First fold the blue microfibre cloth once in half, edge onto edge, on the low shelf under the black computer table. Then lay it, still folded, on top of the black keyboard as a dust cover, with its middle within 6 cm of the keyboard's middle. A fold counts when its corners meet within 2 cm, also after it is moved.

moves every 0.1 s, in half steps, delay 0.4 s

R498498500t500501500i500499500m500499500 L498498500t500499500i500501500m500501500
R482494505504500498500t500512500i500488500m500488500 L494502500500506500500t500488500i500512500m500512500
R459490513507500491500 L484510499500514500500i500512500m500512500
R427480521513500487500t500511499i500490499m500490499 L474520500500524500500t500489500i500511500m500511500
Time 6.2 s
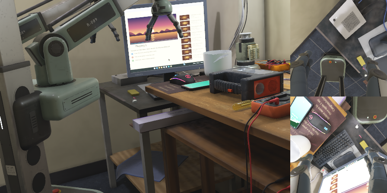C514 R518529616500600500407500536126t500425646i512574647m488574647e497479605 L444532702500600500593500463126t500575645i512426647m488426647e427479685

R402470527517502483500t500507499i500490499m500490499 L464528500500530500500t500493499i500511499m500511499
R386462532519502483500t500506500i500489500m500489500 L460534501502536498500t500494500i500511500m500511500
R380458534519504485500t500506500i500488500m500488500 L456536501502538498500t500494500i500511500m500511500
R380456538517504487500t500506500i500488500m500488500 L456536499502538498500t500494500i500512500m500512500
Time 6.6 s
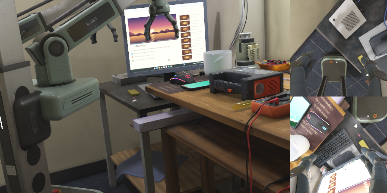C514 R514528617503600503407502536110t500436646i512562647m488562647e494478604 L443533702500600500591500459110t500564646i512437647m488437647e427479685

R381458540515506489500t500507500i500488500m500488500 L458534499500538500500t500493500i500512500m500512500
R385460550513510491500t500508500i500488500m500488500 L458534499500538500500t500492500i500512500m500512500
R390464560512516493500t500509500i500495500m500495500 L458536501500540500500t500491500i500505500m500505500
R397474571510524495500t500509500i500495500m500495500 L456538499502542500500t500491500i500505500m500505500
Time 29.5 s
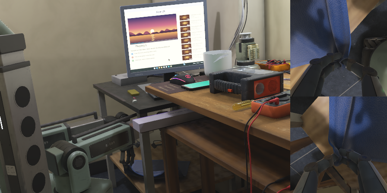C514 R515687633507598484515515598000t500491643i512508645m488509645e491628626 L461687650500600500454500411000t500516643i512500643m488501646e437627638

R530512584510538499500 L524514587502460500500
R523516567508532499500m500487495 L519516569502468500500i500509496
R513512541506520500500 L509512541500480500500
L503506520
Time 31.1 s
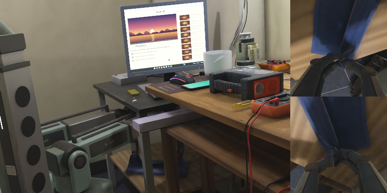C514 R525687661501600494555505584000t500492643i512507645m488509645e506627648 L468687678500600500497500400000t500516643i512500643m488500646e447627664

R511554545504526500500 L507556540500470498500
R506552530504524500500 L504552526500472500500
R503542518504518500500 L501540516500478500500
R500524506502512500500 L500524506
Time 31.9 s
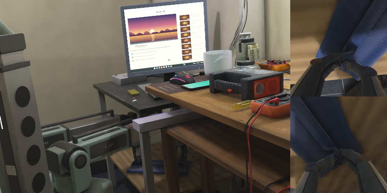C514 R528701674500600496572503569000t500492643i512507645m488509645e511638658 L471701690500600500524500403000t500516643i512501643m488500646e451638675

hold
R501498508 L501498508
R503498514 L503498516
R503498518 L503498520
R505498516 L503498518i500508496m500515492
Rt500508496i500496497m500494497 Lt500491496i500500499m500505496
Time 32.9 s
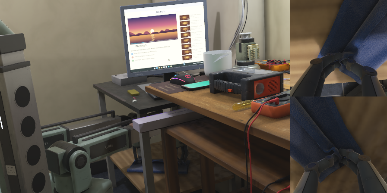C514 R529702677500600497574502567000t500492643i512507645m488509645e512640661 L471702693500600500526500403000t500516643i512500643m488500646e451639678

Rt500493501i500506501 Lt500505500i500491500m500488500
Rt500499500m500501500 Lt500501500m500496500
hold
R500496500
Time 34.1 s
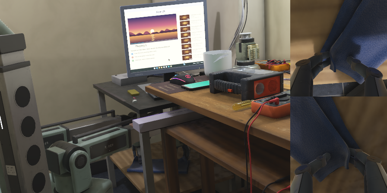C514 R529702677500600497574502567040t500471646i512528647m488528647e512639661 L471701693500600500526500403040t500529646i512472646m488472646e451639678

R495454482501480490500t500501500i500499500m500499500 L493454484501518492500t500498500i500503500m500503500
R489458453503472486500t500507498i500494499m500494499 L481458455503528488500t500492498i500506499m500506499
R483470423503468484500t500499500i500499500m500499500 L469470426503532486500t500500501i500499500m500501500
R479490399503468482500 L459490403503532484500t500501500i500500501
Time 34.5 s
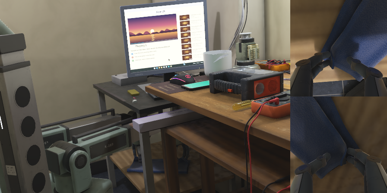C514 R529699677500600497573502568040t500471646i512528647m488528647e512637661 L472699693500600500526500403040t500529645i512472646m488472646e451637678

R479504395503470484500 L459504399503530486500t500503501i500499501
R482518407501474486500 L464516410501526488500
R487524427501480488500 L471520430501522490500
R491520457499486492500 L483514457
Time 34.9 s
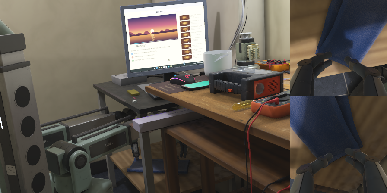C514 R528693669509600499561495579032t500475645i512524646m488524646e506632654 L468692685507600501510501401031t500524645i512475646m488476646e445632672

R495510480
hold
hold
hold
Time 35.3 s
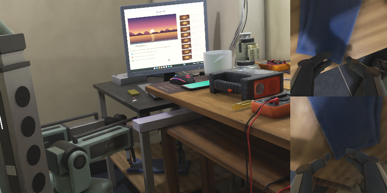C514 R525696654517598503548489587034t500473645i512525646m488525646e497634636 L463695670515599501495502400034t500526646i512475647m488475646e433634657

R504510500502488494500 L498510502502512496500
R506522500503476488500 L498522502503522490500
R508532497503466484500 L496534500503530486500
R508534497503466482500 L498536500503530484500
R506532498503476488500 L498534500503522488500
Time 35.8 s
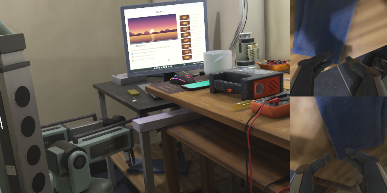C514 R524697652518598503546489588034t500473645i512525646m488525646e495636634 L462696669516599501494502400034t500526646i512475647m488475646e432634655

R504528500 L500528500502512494500t500499500i500501500
R502518502t500505499i500496499m500497499 L500518502t500495499i500504499m500503500
R502516506t500511497i500492498m500492498 L500510506t500496500i500505500m500504500
R505514510t500516496i500487497m500487497 L500508506t500494499i500505499m500504500
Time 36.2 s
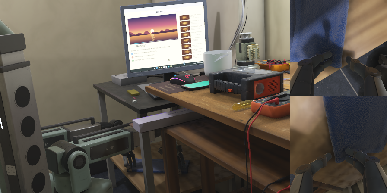C514 R526702652526596508528484595034t500473645i512525646m488525646e492640631 L462701669523597499478505403034t500526646i512475647m488475646e428639655

R503512510t500514496i500488497m500489497 L500506506t500497500i500504500m500503501
R503508508500500500500t500513496i500486497m500488497 L500506506t500497500i500503500m500503501
R500506506t500510496i500487497m500490497 L500506506t500496500i500504500
R500506506t500508498i500488498m500492498 L500506506i500504500m500502501
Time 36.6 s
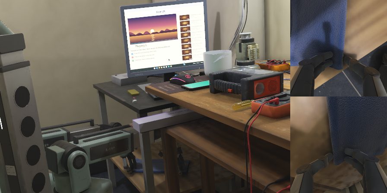C514 R526704652527596510525483595023t500481643i512522645m488520645e492643630 L462704670525597500474506404027t500522645i512478646m488478646e427642656

R500506504t500508498i500489498m500492498 L500506506t500496500i500504500m500502501
R500506504 L500506506t500497501i500504501
R500506506t500509496i500490497m500491497 L500508506t500496501i500504501m500501502
R500506506t500510496i500489498m500490497 L501508508t500496500i500505500m500501502
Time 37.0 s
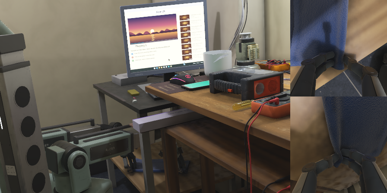C514 R527704654527596511525482595002t500492639i512513643m488510643e492643631 L462704671525597500474506404019t500518645i512482646m488482645e427642657

R501506508 L501508508t500494500i500506500m500501502
R501506508m500490496 L501508508t500493499i500506499m500501502
R503508508t500512495i500490497m500489496 L500508506t500493499i500506499m500501502
L500508504t500493499i500506499m500501502
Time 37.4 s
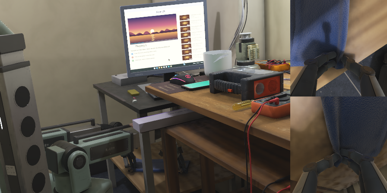C514 R527704655527596511525482595000t500492641i512510643m488510644e492643632 L463704672525597500474506404012t500515646i512486647m488486645e427642658

Lt500498499i500506500m500501502
Rt500513494i500490497m500489495 Lm500501502
Li500507499m500496502
Lt500492497i500505498m500499501
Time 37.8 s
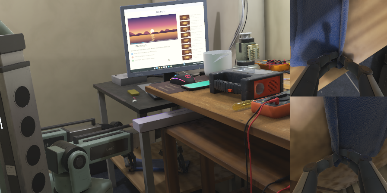C514 R527704656527596510525483595000t500492642i512508643m488509645e493643633 L463704673525597499474506403003t500511646i512491647m488491645e428642659

Lt500484493i500510494m500505498
Lt500477489i500516492m500511496
R500508502 Lt500476487i500518490m500512495
Li500518491
R500506504 L500506500
R500498504 L500498500
R500486502 L498486498
R500468498 L498466494
R497448492i500489496m500488495 L495448490
R493430488t500508497i500493498m500492497 L491430489
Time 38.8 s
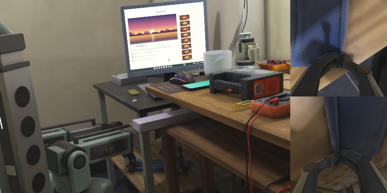C514 R527704656527596510525483595000t500492642i512508643m488509645e493643633 L463704674525597500475506403000t500510646i512494647m488492644e428642659

R487424489t500503499i500497499m500497499 L485424489
R484430495i500497499m500496499 L482430495
R482444499t500505498i500496498m500495498 L482444499
R488464503t500507497i500494498m500493497 L486466503
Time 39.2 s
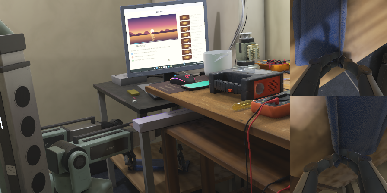C514 R527700656527596510525483595000t500492642i512508644m488509645e493639633 L463699673525597499475506403000t500510646i512494647m488493644e428638659

Rt500505499i500496499m500495498
Rt500504499
hold
Rt500505498
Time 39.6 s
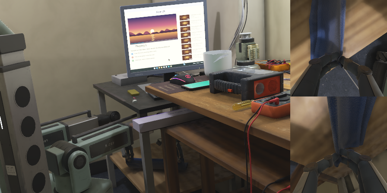C514 R525688655527596510525483595001t500491643i512509645m488509645e490630631 L460688672525597499475506403000t500510646i512494647m488493644e425629657

R496498500500502500500 L496498502500502500500
R476496502498506500500 L481498515500506502500
R450494503498514502500i500495498 L460496533502514504500
R418490506496522502500 L436492555505522508500
R396490507496530504500 L420490568505530510500
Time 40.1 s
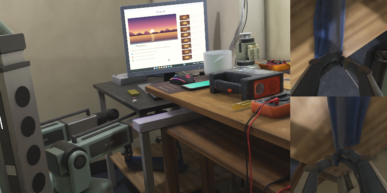C514 R524686655527596510525483595001t500491643i512509645m488509646e490628631 L459686672525597499475505403000t500510646i512494647m488493644e424627658

R382488506496534504500 L411488574505532512500
R378488502496534506500t500507497i500494497m500493497 L411488574505534512500
R376486499496534506500t500509496i500492497m500491497 L415488570505534512500
R377486496494534506500t500511495i500491496m500490496 L418486564507534510500
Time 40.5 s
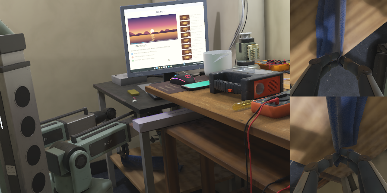C514 R515685655527596506534485593001t500491643i512509645m488509646e484628633 L452685678522598498466506406000t500510646i512494647m488493644e421627662

R377484492494534504500t500513494i500489496m500488495 L422484556505534510500
R377482488494534504500t500515492i500488495m500487494 L423482549505534510500
R377480486496532506500t500516492i500487495m500486494 L427482545505532510500
R379478484496532506500i500487494 L429480541505532508500
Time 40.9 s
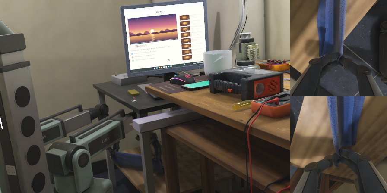C514 R494683656524597499552488585000t500492643i512508645m488509646e467626635 L437683690515599497448506415000t500510646i512494647m488493644e412625672

R380476482496532506500 L434476537505532508500
R380474480494532506500 L436474532505532508500
R380472480495532508500 L440470528505532508500
R380468482495532510500 L444468526505532508500
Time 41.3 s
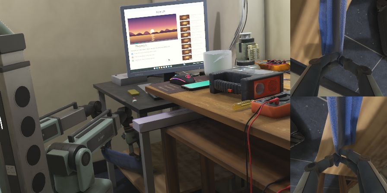C514 R473681654521597492568491573000t500492643i512507645m488508645e451624636 L424681699510600498432505427000t500510646i512494647m488493644e404622680

R383462484495534510500 L446462524503532508500
R387458486493534513500 L449460522503530508500
R401460489493530513500 L455462517502528506500
R421466491495524512500 L465468512502522506500
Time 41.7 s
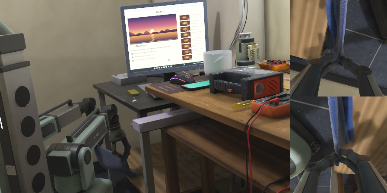C514 R452676650516598486580495559000t500492643i512507645m488508646e437620635 L413676704505600499419504441000t500509646i512494647m488493644e397619684

R449478493497514508500 L476478508502514504500
R476488498498508504500
hold
R500498500
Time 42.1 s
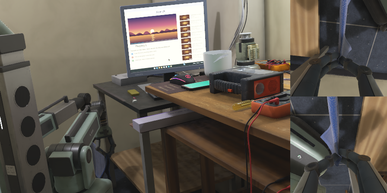C514 R434670648507598481590502543000t500492643i512507645m488508646e426616635 L405670708502600500410501457000t500509646i512494647m488493644e392613687

hold
Rt500511495i500492497m500490496
Rt500505498i500496499m500495498
Rt500508497i500494498m500493497
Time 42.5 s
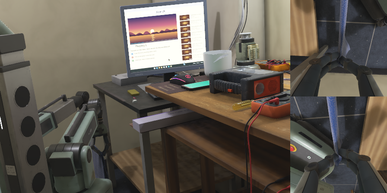C514 R429668647504598480592505539000t500492644i512507645m488508646e423614636 L403668709500600500408500461000t500509646i512494647m488493644e390611687

Rt500506498i500495498m500494498
hold
hold
Rt500507497
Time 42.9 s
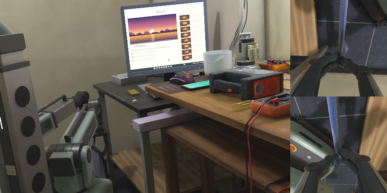C514 R429668647503598480592505539000t500491644i512508646m488509646e423614636 L403668709500600500408500460000t500509646i512494647m488493644e390611687

hold
hold
hold
hold
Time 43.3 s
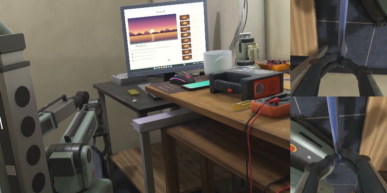C514 R429668647503598480592505539000t500491644i512508646m488509646e423614636 L403668709500600500408500460000t500509646i512494647m488493644e390611687

hold
hold
hold
hold
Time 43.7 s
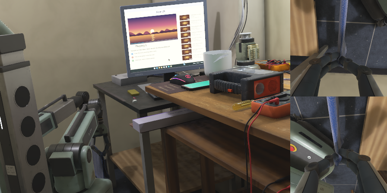C514 R429668647503598480592505539000t500491644i512508646m488509646e423614636 L403668709500600500408500460000t500509646i512494647m488493644e390611687

hold
hold
hold
hold
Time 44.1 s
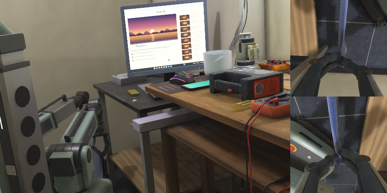C514 R429668647503598480592505539000t500491644i512508646m488509646e423614636 L403668709500600500408500460000t500509646i512494647m488493644e390611687

hold
hold
hold
hold
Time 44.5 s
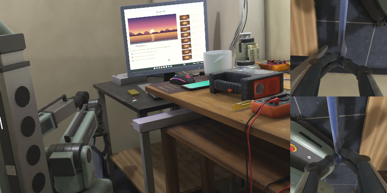C514 R429668647503598480592505539000t500491644i512508646m488509646e423614636 L403668709500600500408500460000t500509646i512494647m488493644e390611687

hold
hold
hold
hold
hold
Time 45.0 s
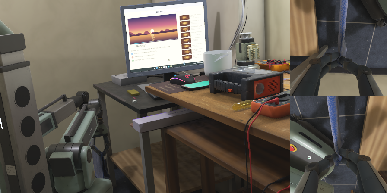C514 R429668647503598480592505539000t500491644i512508646m488509646e423614636 L403668709500600500408500460000t500509646i512494647m488493644e390611687

hold
hold
hold
hold
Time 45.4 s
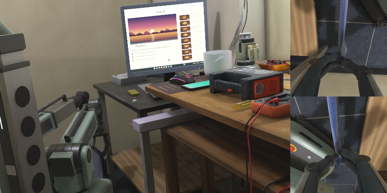C514 R429668647503598480592505539000t500491644i512508646m488509646e423614636 L403668709500600500408500460000t500509646i512494647m488493644e390611687

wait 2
R500490500e500492500 L500492500e500494502
R500480500e500482500 L500480500e500482502
R500466500e500468500 L500466500e500468502
R500454498e500456500 L500454500e500456502
R500442498e500444500 L500442500e500444502
R500432500e500436500 L500432500e500436502
R500432500e500436502 L500432500e500436504
R500438500e500440502 L500438500e500440504
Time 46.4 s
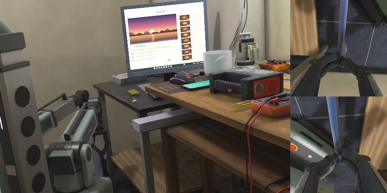C514 R429665647503598480592505539000t500491644i512508646m488509646e423611636 L403666708500600500408500460000t500509646i512494647m488493644e390609687

R500440498e500442500 L500440500e500442502
R500442500e500444500 L500442502e500444502
R500448500e500450500 L500448502e500450502
R500452500e500454500 L500454500e500454502
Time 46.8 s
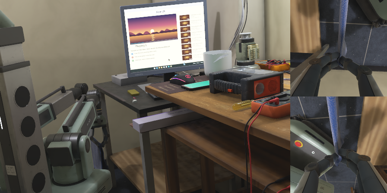C514 R429655647503598480592505539000t500491644i512508646m488509646e423601636 L403655708500600501408500460000t500509646i512494647m488493644e390598687

R500452500e500452500 L498452500e500452502
R500448500e502448500 L500446500e500448502
R500442500e502444500 L500442500e500444502
R500442498e502444500 L500442500e500444502
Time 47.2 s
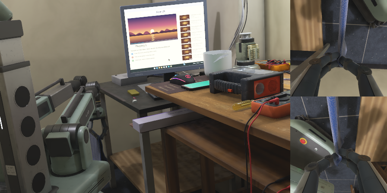C514 R429645647503598480592505539000t500491644i512508646m488509646e423591636 L403645709500600500408500460000t500509646i512494647m488493644e390589687

R500442498e502444500 L500442500e500444502
R502442498e502444500 L500442500e500444502
R502442500e502444500 L500442500e500444502
R500442500e500444500 L500442500e500444502
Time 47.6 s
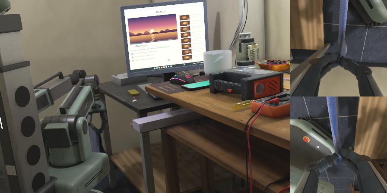C514 R429636647503598480592505539000t500491644i512508646m488509646e423582636 L403637709500600500408500460000t500509646i512494647m488493644e390580687

R500446500e500448500 L500446500e500448502
R500454500e500454500 L500454502e500454502
R500468500e500466500 L498468502e498468502
R500482500 L498482500
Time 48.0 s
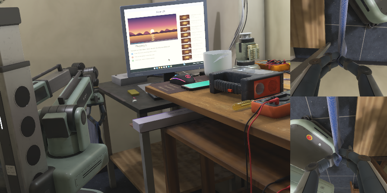C514 R429627647503598480592505539000t500491644i512508646m488509646e423572636 L403627708500600500408500460000t500509646i512494647m488493644e390570687

R500492498 L498492500
Rt500509496i500493497m500492497 L500496500
Rt500507497i500495498m500494497
hold
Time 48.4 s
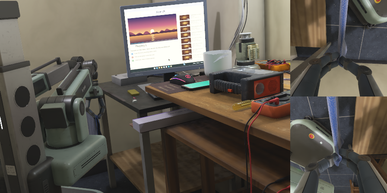C514 R429619647503598480592505539000t500491644i512508646m488509646e423564636 L403619709500600500408500460000t500509646i512494647m488493644e390562687

Rt500509496i500493497m500492497
Rt500510496i500492497m500491497
R500498500t500512494i500490496m500489496
Rt500514493i500489495m500488495
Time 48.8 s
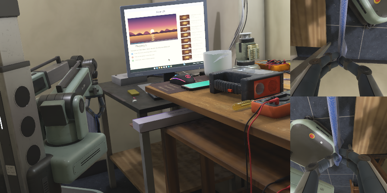C514 R429618647503598480592505539000t500491644i512508646m488509646e423563636 L403618708500600500408500460000t500509646i512494647m488493644e390561687

Rt500516492i500487494m500486494
Rt500518490i500486493m500485492
R500494500t500515493i500488495m500487495 L500494500
R500486500t500508496i500493497m500492497e500488500 L500486500e500488502
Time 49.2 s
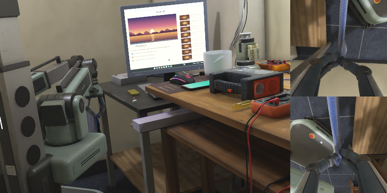C514 R429618647503598480592505539000t500492644i512507646m488508646e423563636 L403618708500600500408500460000t500509646i512494647m488493644e390561687

R500472500t500507497i500494498m500493497e500474500 L500472500e500474502
R500460498m500493497e500460500 L500458500e500460502
R500448498e500450500 L500448500e500450502
R500438500e500440500 L500438500e500440502
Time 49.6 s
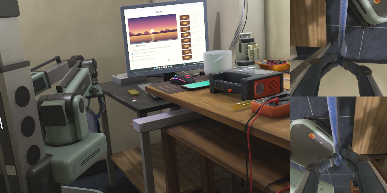C514 R429618647503598480592505539000t500492644i512507646m488508646e423563636 L403618708500600500408500460000t500509646i512494647m488493644e390561687

R500426500e502432502 L500428500e500432504
R500428500e502432502 L500428502e500432504
R500434498e502438500 L500434500e500436504
R500442500e500444500 L500442500e500442502
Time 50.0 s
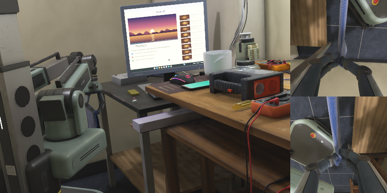C514 R429612647503598480592505539000t500491644i512507646m488508646e423557636 L403612708500600500408500460000t500509646i512494647m488493644e390555687

R500440500e500442500 L500440500e500442502
R500440500e500442500 L500440500e500442502
R500440498e500442500 L500440500e500442502
R500444498e502444500 L500444500e500444502
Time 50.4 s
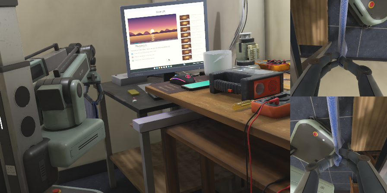C514 R429600647503598480592505539000t500491644i512507646m488508646e423546636 L403600709500600501408500460000t500509646i512494647m488493644e390544687

R502442500e502444500 L500442500e500444502
R502444500e502446502 L500444502e500446502
R500442500e500444502 L498442500e500444502
R500442500e500444500 L498442500e500444502
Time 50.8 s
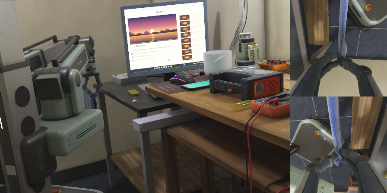C514 R429590647503598480592505539000t500491644i512507646m488508646e423536636 L403590708500600500408500460000t500509646i512494647m488493644e390534687

R500444500e500444500 L498444500e500444502
R500444500e500446500 L500444502e500446502
R500450498e500452500 L500450502e502452504
R500458498e500456500 L500458500e500456502
